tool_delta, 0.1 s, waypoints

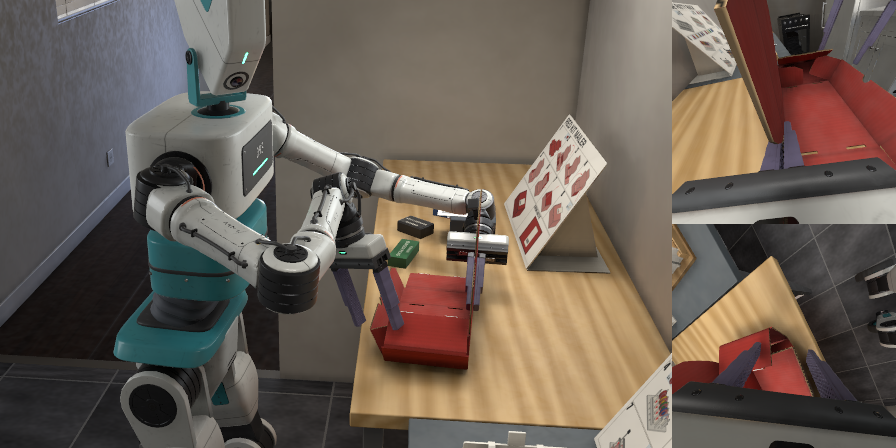R 82 747 1345, 33 94 -8, -69 30 66, 85. L 286 794 1503, -16 49 -86, -98 1 19, 3. Base. Camera 830, 0 38 92, 100 -1 0

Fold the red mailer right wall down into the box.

R498496506506496499500 L495500503500500500497 B500500501
